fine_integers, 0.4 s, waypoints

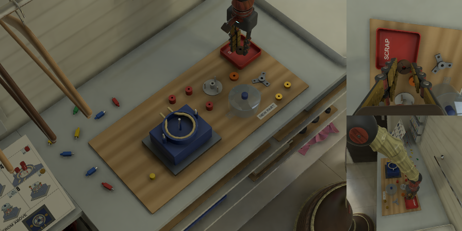R 660 -21 87, -1 1 -100, -100 0 1, 29. Camera -20 1000 1563, 39 -38 -84, -76 -64 -7
65984,-2106,8668,22140,-22237,-204,2920

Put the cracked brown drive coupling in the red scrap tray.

66177,-3963,7777,22281,-22074,-89,2195
